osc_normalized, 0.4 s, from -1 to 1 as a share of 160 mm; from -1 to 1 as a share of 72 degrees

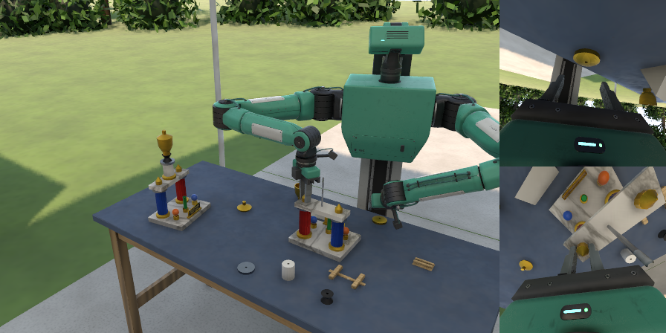R 485 -227 174, 0 1 -100, 78 63 1, 24. L 288 20 61, -72 -19 -67, 25 -97 0, 72. Base. Camera 1739 16 869, -86 -30 -42, -32 95 -3

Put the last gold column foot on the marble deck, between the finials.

[0.003, 0.001, 0.001, -0.002, 0.007, -0.591, 0.68, 0.000, 0.000, 0.000, 0.000, 0.000, 0.000, -0.30, 0.000, 0.000, 0.000]
